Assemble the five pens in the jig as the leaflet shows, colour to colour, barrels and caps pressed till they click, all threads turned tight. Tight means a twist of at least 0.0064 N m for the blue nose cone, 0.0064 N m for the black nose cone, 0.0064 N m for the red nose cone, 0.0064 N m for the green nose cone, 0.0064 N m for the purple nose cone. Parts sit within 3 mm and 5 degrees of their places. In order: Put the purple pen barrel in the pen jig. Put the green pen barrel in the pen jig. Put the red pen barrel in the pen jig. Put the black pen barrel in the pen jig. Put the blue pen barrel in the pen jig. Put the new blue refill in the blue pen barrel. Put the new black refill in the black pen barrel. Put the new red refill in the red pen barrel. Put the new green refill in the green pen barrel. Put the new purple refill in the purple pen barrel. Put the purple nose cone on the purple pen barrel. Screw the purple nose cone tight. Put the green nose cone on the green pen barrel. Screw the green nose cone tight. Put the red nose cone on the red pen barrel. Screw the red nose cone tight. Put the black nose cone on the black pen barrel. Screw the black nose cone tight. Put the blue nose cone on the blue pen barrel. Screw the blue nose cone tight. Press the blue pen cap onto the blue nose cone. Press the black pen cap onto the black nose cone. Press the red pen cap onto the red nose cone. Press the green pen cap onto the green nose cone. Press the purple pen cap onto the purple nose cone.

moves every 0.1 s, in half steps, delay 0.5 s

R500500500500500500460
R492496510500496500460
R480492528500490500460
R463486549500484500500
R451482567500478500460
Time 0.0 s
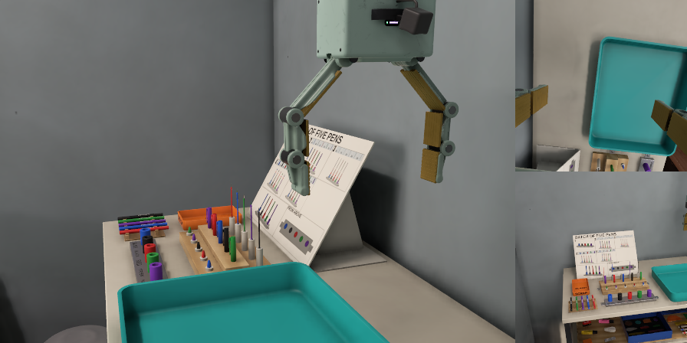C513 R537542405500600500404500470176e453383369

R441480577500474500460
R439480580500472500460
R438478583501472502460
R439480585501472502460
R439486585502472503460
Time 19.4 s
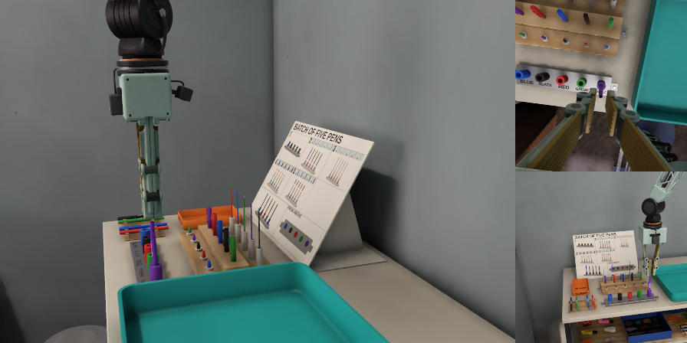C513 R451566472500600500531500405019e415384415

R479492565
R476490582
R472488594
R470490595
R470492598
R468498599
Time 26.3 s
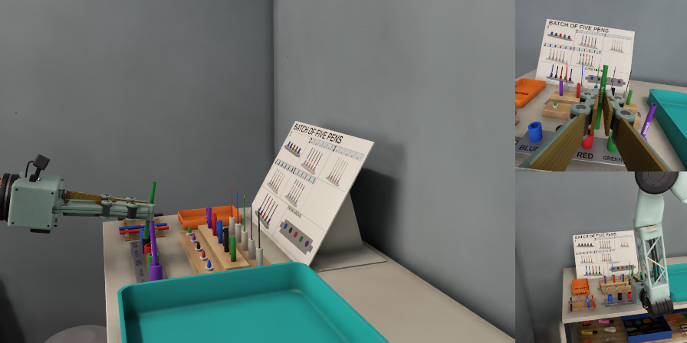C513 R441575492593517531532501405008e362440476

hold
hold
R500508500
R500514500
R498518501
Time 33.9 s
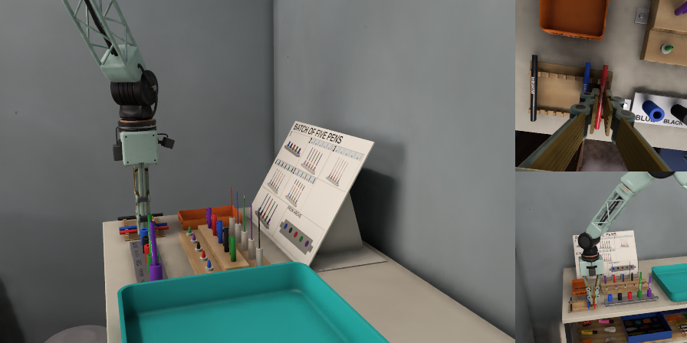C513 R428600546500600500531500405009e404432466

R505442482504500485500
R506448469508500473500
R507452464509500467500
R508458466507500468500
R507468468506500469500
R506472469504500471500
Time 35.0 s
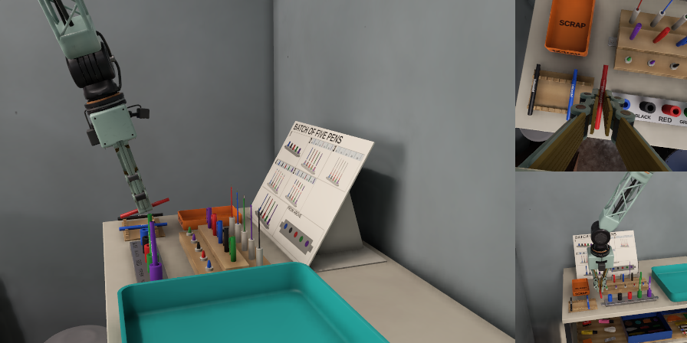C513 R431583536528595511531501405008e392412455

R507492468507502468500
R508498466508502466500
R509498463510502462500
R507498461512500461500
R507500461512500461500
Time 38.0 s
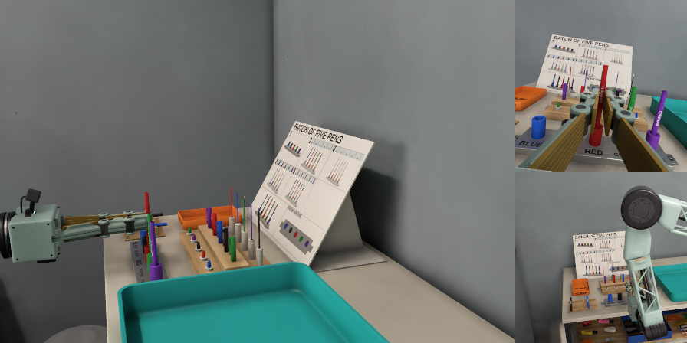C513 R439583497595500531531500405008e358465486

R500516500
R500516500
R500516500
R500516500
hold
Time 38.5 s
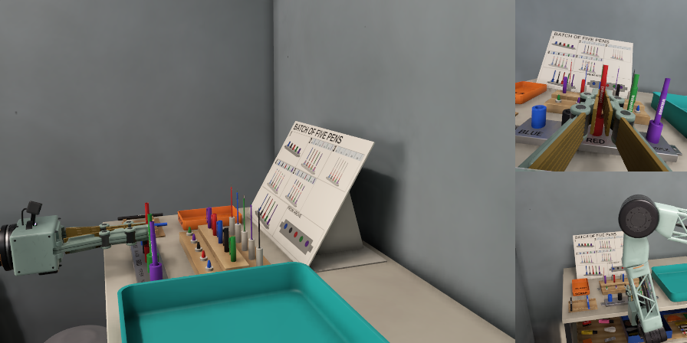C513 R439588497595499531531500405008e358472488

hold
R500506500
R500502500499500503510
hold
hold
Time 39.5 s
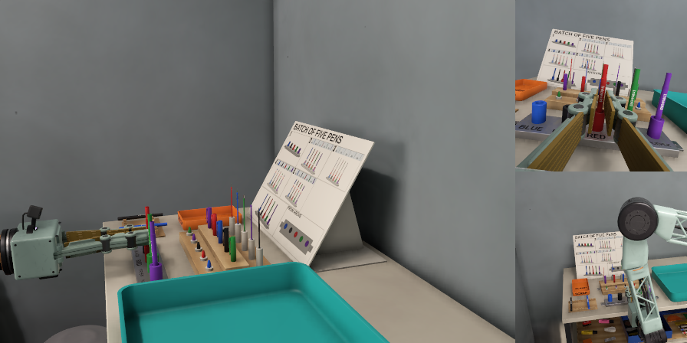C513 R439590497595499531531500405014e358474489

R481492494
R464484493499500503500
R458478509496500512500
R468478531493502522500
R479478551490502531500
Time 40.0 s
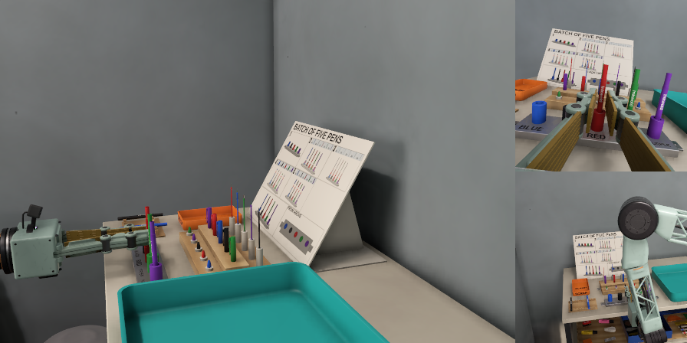C513 R439590497595500531531500405019e358474489

R487480562488502535500
R492480566487500538500
R490482567488498539500
R490480567488498539500
R489480566486498541500
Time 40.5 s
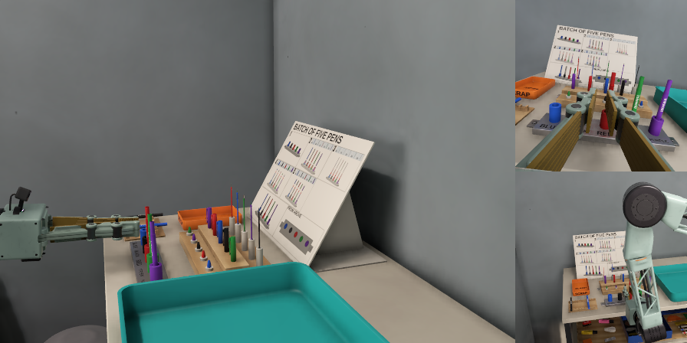C513 R430586501594511531531500405019e350462485

R491480564488498542500
R491482564489498541500
R490488567491498540500
R492492566490496538500
R494498562490496538500
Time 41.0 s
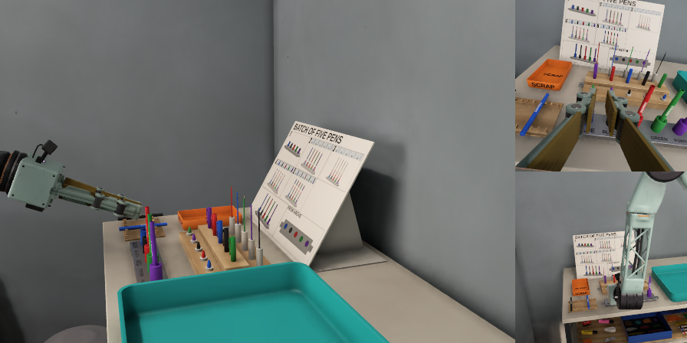C513 R427581519586544526530499404019e355431471

R493504561491498537500
R493508558492498534500
R493512553493498532500
R494516552494498531500
R493522551494498531500
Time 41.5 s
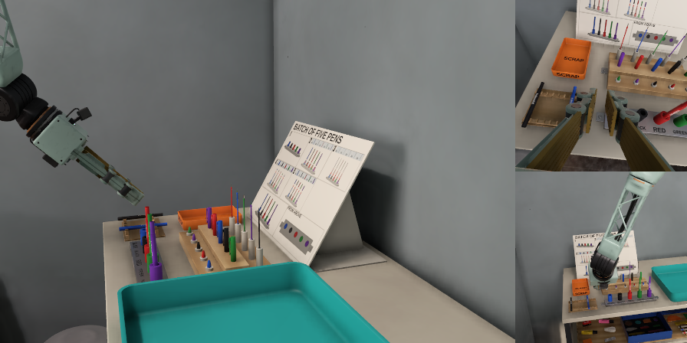C513 R425577537566573519530498405019e366415460

R495526549493498532500
R493532553491500533500
R493538558492500534500
R492544559493500536500
R492542556493500536500
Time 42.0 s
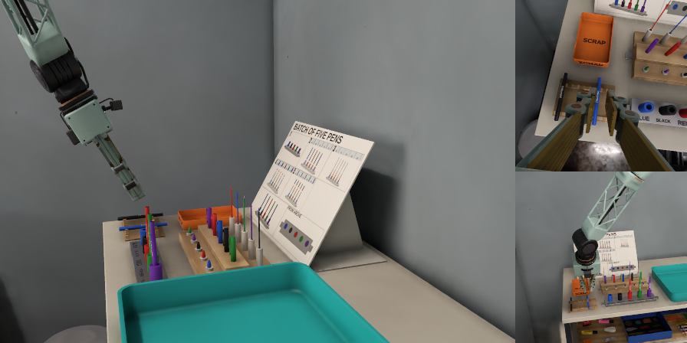C513 R422579553542590512530499405019e377417461

R491536547494498531500
R493528532496498522500
R494518516499500513500
R498510504502500506500
hold
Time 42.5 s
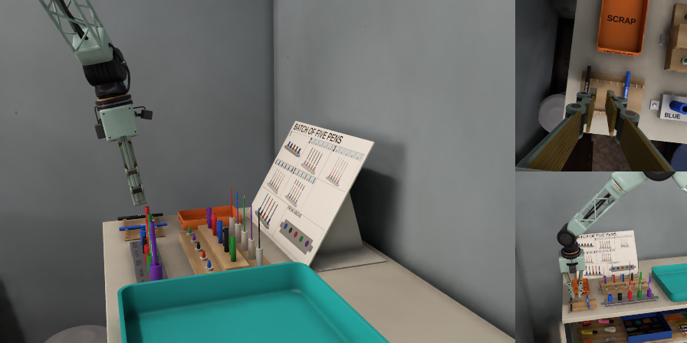C513 R420588569514599503530499405019e389433470

hold
hold
hold
R499520498
R499538498
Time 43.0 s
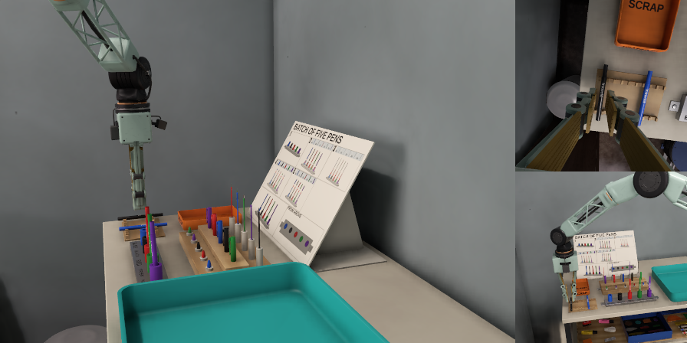C513 R419592575501600499531499405019e396448476

R500542500
R500528500
R500514500
hold
hold
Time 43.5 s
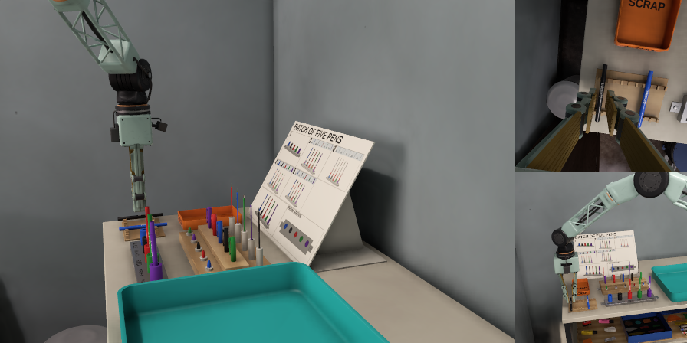C513 R419595575500600500531500405019e396448476

R500498500500500500481
hold
hold
hold
hold
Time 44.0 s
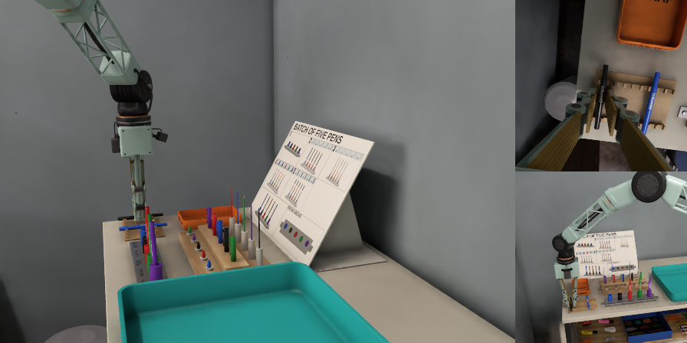C513 R419600575500600500531500405019e397452478

hold
hold
hold
R502478499
R503456493501500497500
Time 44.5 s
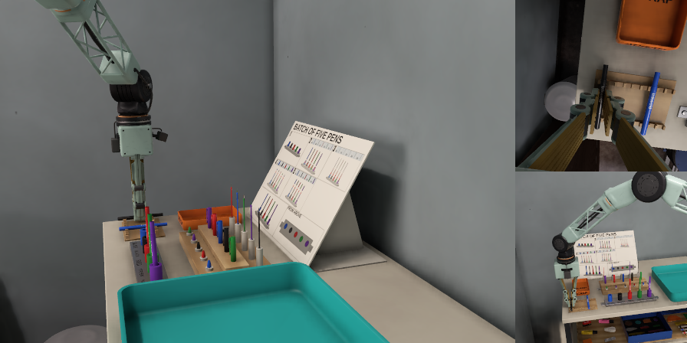C513 R419600575500600500531500405008e397452478

R506442477504500485500
R510446462508500473500
R512448451510500464500
R513452448509500463500
R511460449507502464500
R511466452507502464500
R510474454507502464500
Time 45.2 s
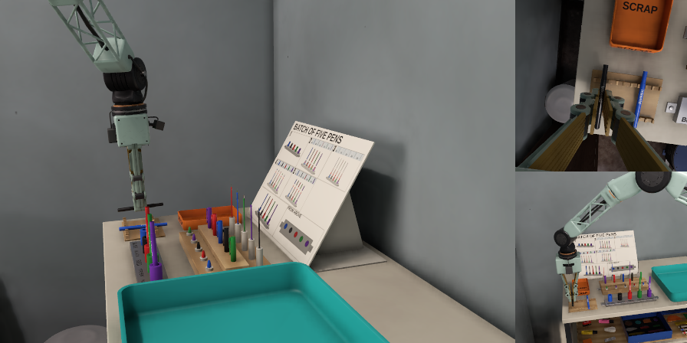C513 R420593573504600502531501405008e395443474

R508480456506500467500
R510484457506500467500
R510490454508502466500
R512494453508502466500
R512496451509502463500
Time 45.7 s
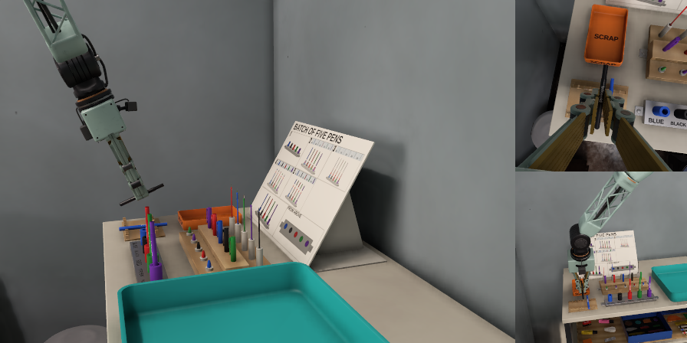C513 R423580558537592514531502405008e383421463

R512498451510502462500
R511498449512502461500
R511500449509502460500
R513500448509502460500
R513498448511504459500
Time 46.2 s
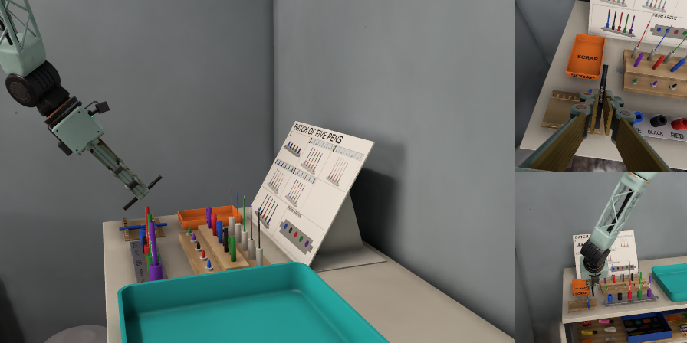C513 R426577546559578521532501405008e372415460

R513498448512504461500
R511500449512502461500
R513500448512502458500
R511500449512502458500
R511500452512504461500
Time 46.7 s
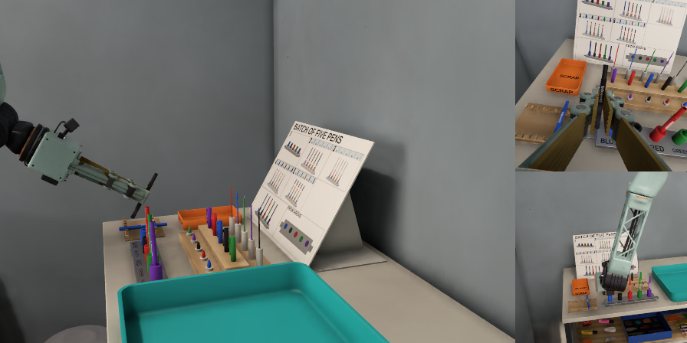C513 R429576532581552528532500405008e362422466

R510502457511504466500
R506514469509502474500
R503524483506502484500
R501520494502502492500
hold
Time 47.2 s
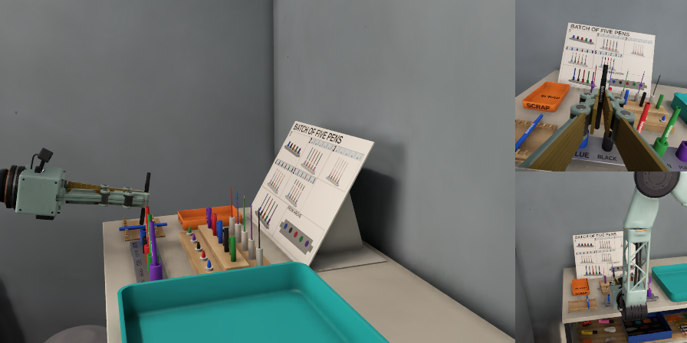C513 R433575516593516532532500405008e355442477

hold
hold
R500506500
R500514500
R500518500
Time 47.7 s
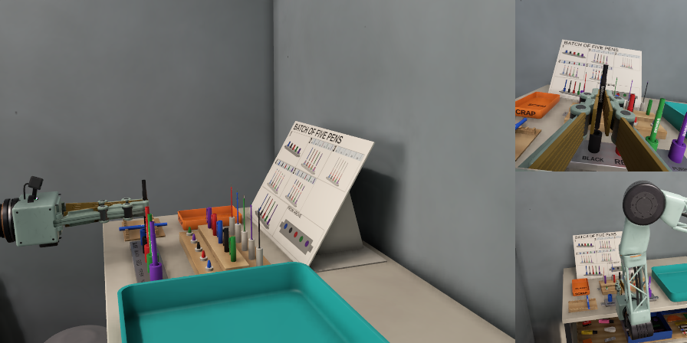C513 R434579510595499530530500405008e354461485

R500520500
R498524501
R498528501
R500528500
R500526500
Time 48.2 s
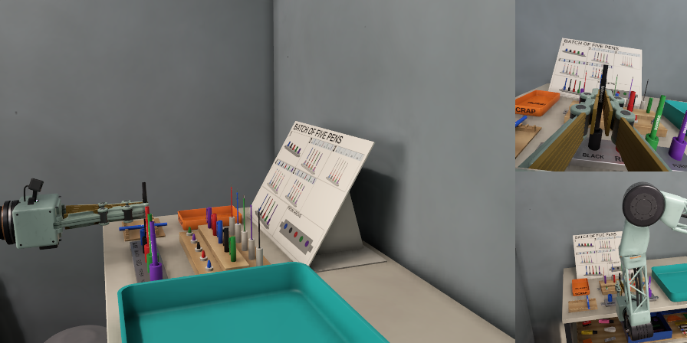C513 R434581510595500530530500405008e354462485

R500520500
R500520500
R500518500
R500518500
R500516500
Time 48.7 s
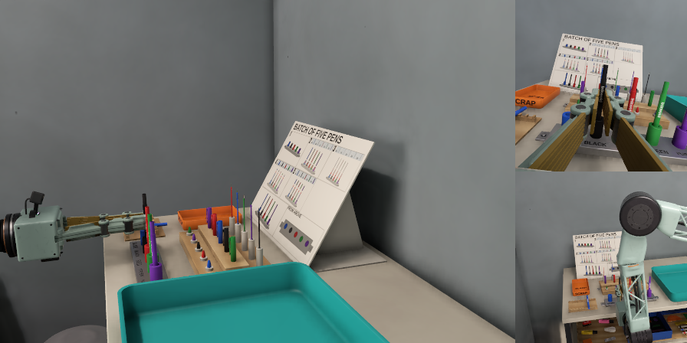C513 R434587510595499530530500405008e354469487

R500516500
hold
hold
R500506500
R500502500499500503510
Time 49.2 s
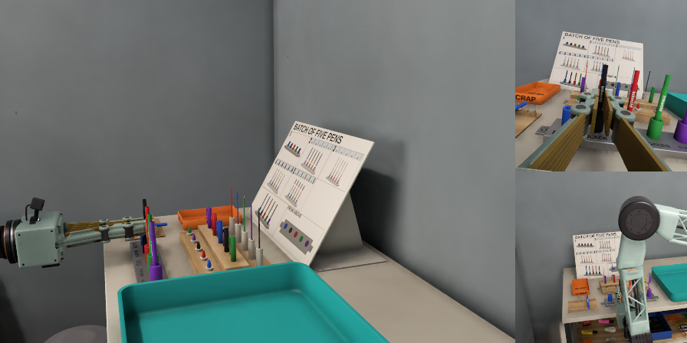C513 R434590510595499530530500405008e354473488

R500500500
hold
hold
hold
hold
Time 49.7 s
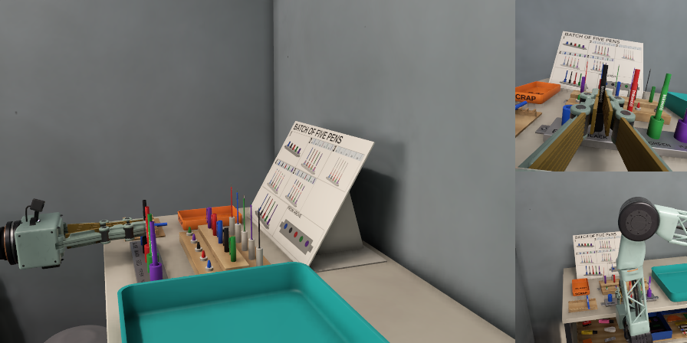C513 R434590510595499530530500405008e354473488

R481494494
R464486490499500503500
R462478501496500512500
R474476515491500523500
R486476526490502531500
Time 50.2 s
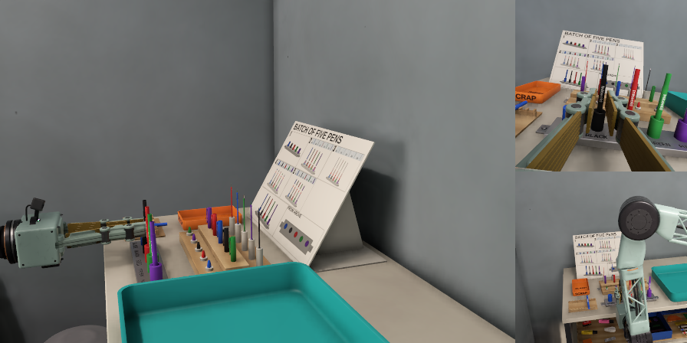C513 R434590510595500530530500405019e354473488

R495480535489502537500
R500480539487500538500
R500480539487500538500
R500480539488500539500
R499480537488498539500
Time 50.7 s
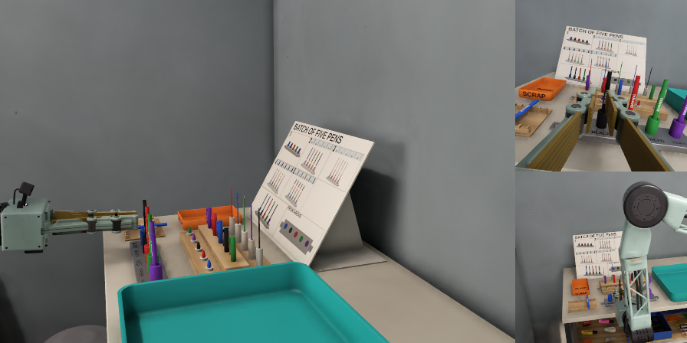C513 R427586511595508531531500405019e347461484

R500480536488498539500
R500484536488498539500
R500488536488498539500
R499492537489498541500
R501498538489500541500
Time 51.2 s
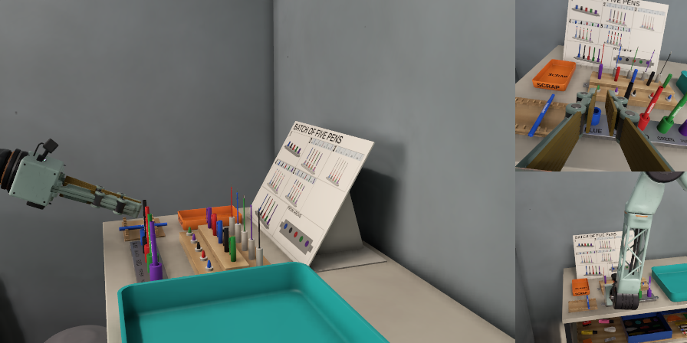C513 R427581522586544526530500405019e355432471

R501502538488500539500
R500510536490498536500
R501514530491498533500
R502518528493498532500
R500522529494498531500
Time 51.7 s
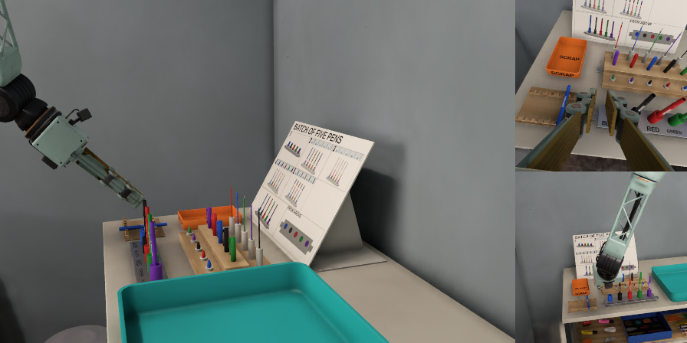C513 R426577532565573520530499405019e367413459

R501524526493500529500
R501530526491500530500
R502536528491500533500
R500538529491500533500
R499540530491500533500
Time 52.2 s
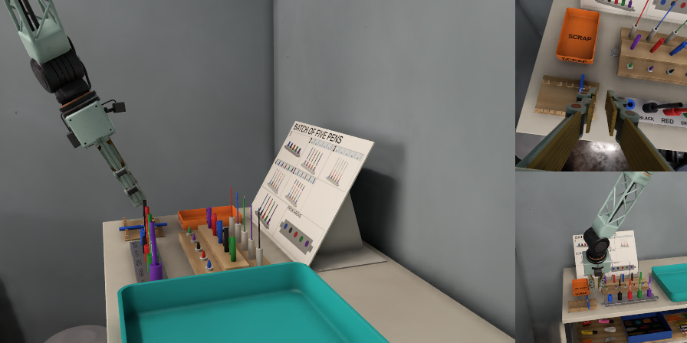C513 R426580540543590513530499405019e380412457

R497536524491500530500
R498528516495500525500
R497518507498500516500
R498510501
hold
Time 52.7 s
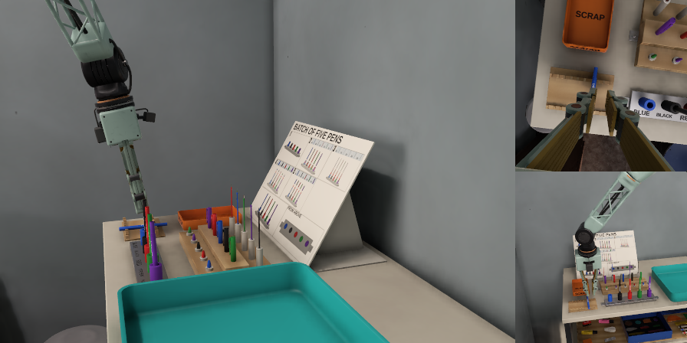C513 R426587550515599504530499405019e393422462

hold
hold
hold
R499520498
R499538498
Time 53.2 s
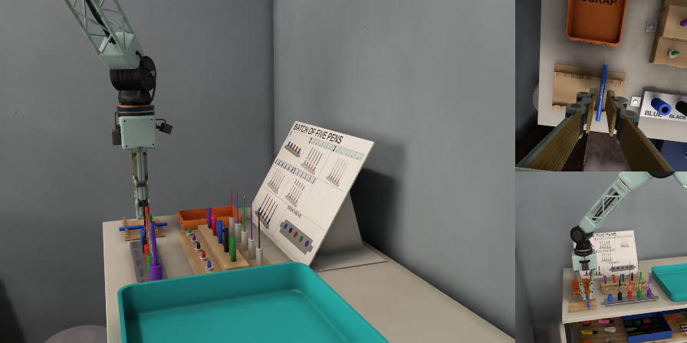C513 R426592554500600500531500405019e401432467

R500542500
R500530500
R500514500
hold
hold
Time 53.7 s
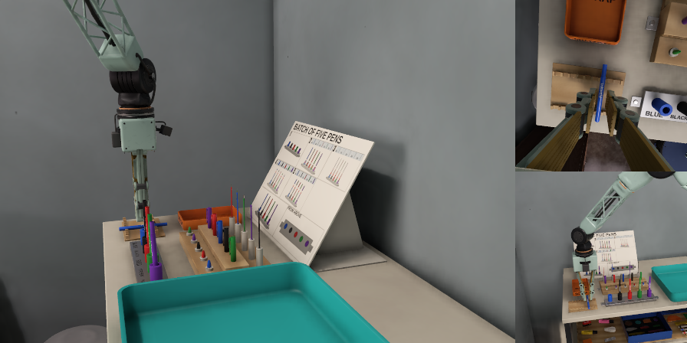C513 R426593553500600500531500405019e402432467

R500500500500500500481
hold
hold
hold
hold
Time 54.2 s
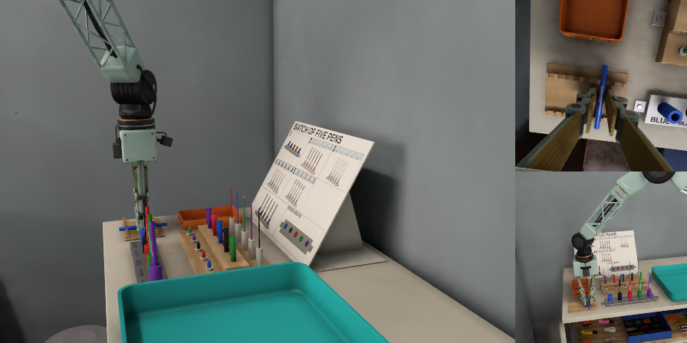C513 R426600553500600500531500405019e402437469

hold
hold
hold
R500478500
R501456497502500496500
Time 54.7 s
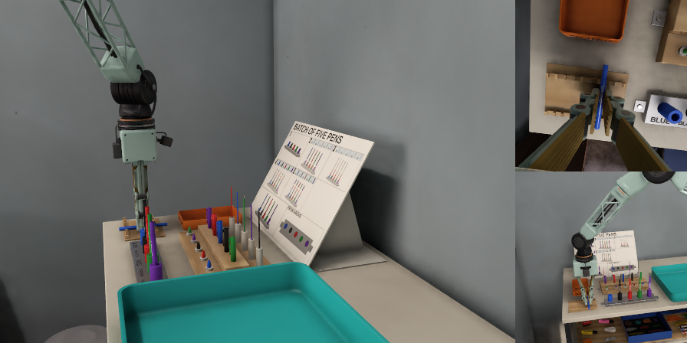C513 R426600553500600500531500405008e402437469

R502442489504500485500
R502446482506500474500
R503450476508500466500
R505456475509500463500
R503464479510500464500
R503470479508500466500
R503474479506500467500
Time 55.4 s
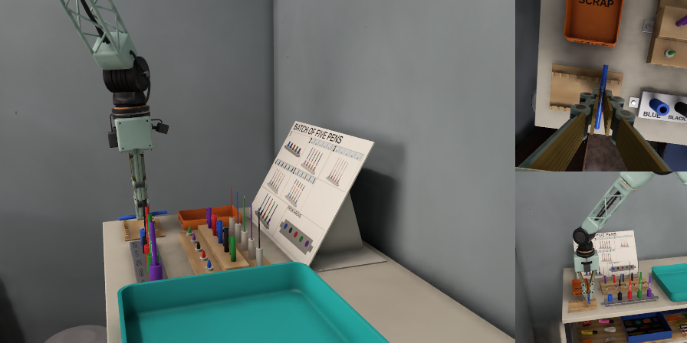C513 R426591552507600503530501405008e400429465

R502480482506500467500
R504484481508502466500
R504488481509502467500
R504492478510500464500
R504496478510500462500
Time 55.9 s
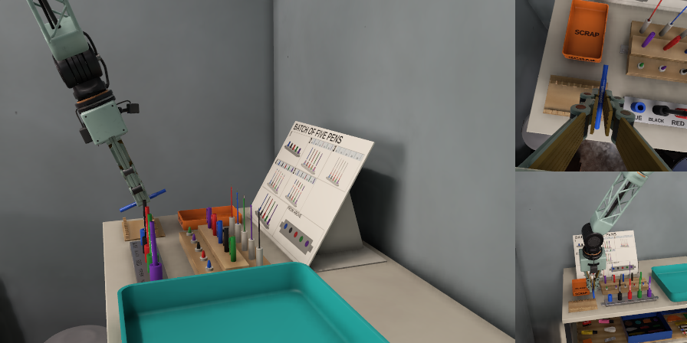C513 R427581546533594512531501405008e386414458

R503500479512502461500
R503500476510502462500
R503498476512502461500
R503498476512502461500
R504500478511500459500
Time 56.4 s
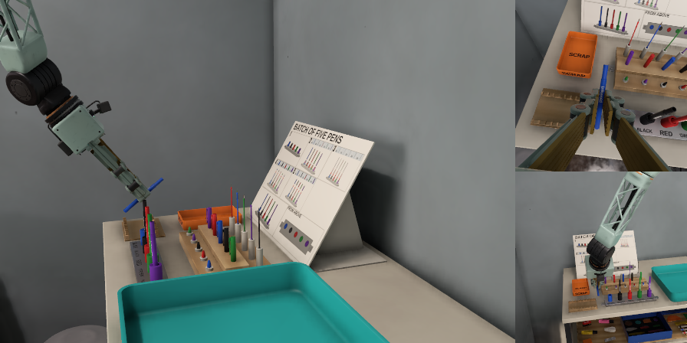C513 R428577539561577520531501405008e374412458

R505500475511502459500
R503500476512502461500
R503500476514502459500
R503500476514502459500
R501500477512500461500
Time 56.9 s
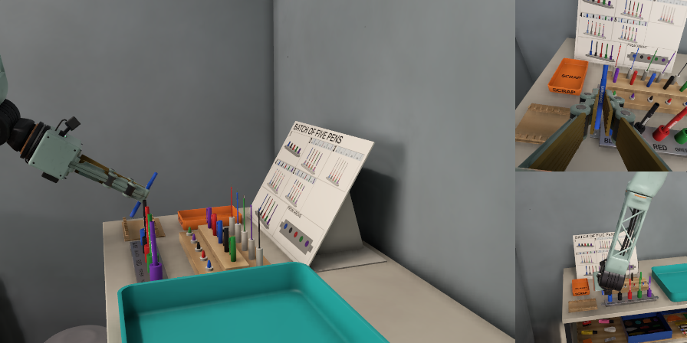C513 R429576533582551527531501405008e362422465

R501500477511500463500
R502512484508500473500
R502524492505502482500
R499522496
R499510498501500497500
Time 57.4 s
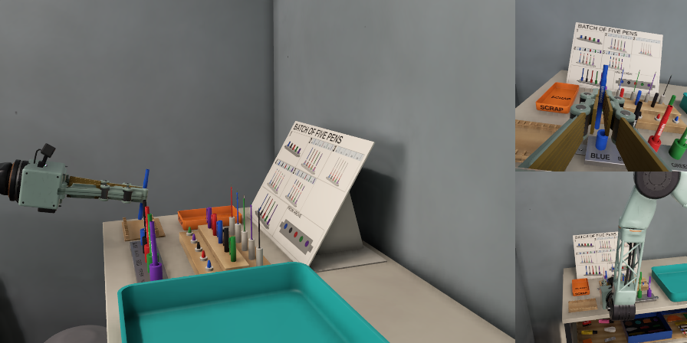C513 R430575526594518531531501405008e353442477

hold
hold
R500508500
R500514500
R501518502
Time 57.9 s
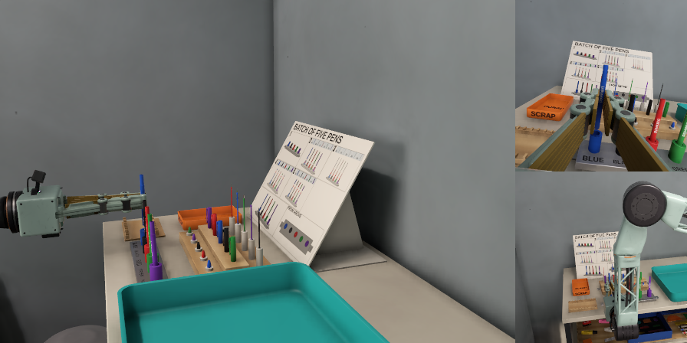C513 R430579524595500530530500405008e351461485

R500520500
R500524500
R500526500
R500528500
R500528500
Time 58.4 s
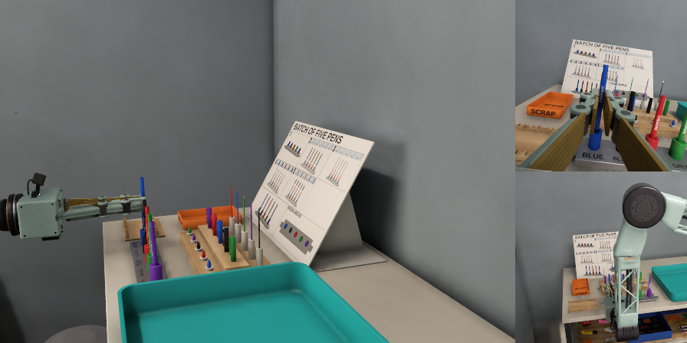C513 R430581523595500531531500405008e351463485

R500522500
R500520500
R500518500
R500518500
R500516500
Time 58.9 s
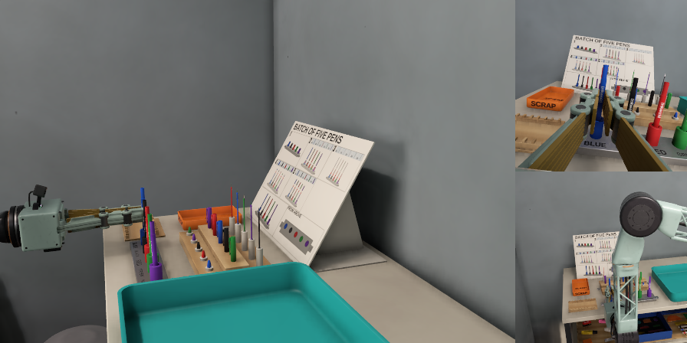C513 R430587523595499531531500405008e351469487

R500516500
hold
hold
R500506500
R500502500499500503510
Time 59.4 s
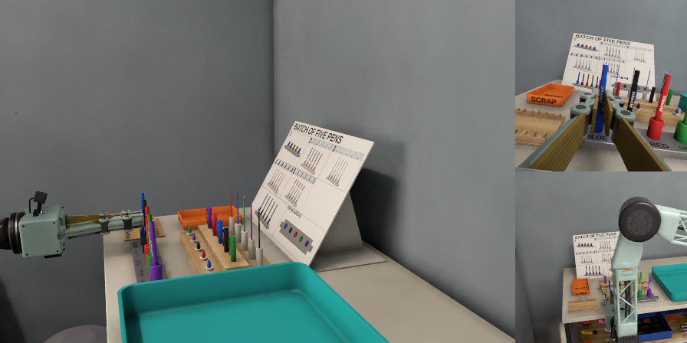C513 R430590523595499531531500405008e351473488

hold
hold
R500498500
hold
hold
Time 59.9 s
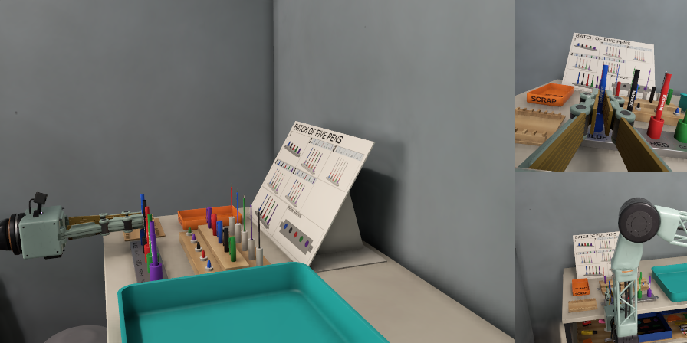C513 R430590523595499531531500405008e351474488

hold
R485488496
R472472490498500501496
R470456489497500509500
R483448492494502519500
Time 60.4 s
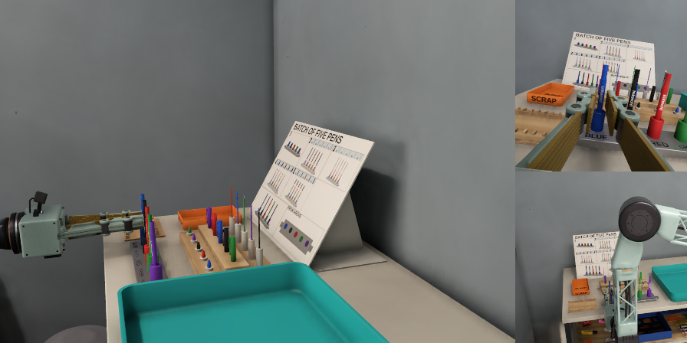C513 R430590523595500531531500405019e350473488

R498446497492502527500
R510452500490502531500
R517452500488502532500
R516452502488502535500
R518450502489500537500
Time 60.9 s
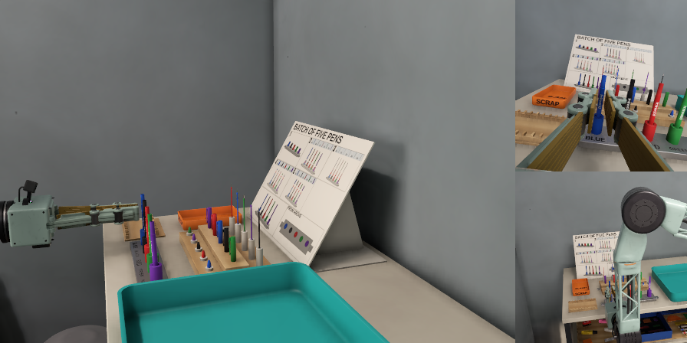C513 R425585522595503532532500405015e346465485

R520452501489500537500
R523456501489500537500
R529460504487500538500
R541468504488500539500
R549476505488500539500
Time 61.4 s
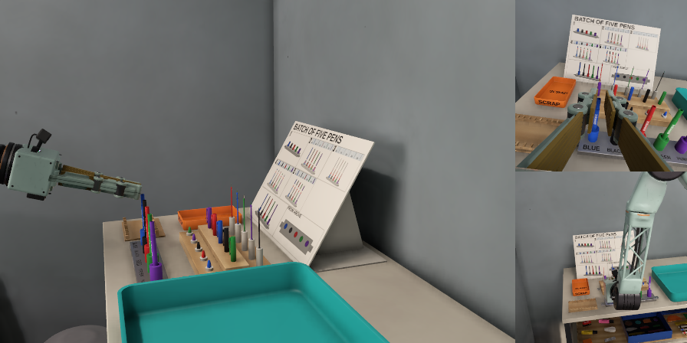C513 R427571522591530529531500405015e353430470

R555484506489500537500
R559494506489500537500
R562502506489500534500
R561504507493500529500
R558506507494498526500
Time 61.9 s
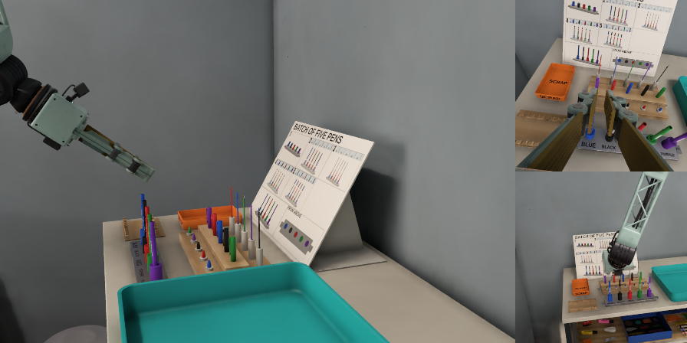C513 R436559522573564523531500405015e369402450

R558508504494498526500
R558510504492500524500
R557510505494500523500
R557510505492498524500
R564512505492498527500
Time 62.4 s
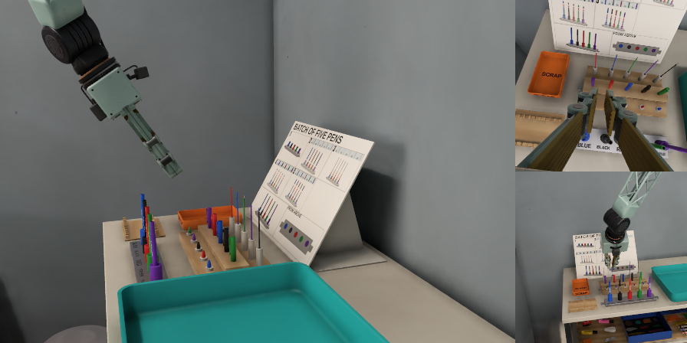C513 R452559524551585515530499405015e389395439

R568512507493500529500
R569512506493500532500
R571512508493500532500
R561512507494500526500
R541510504495498518500
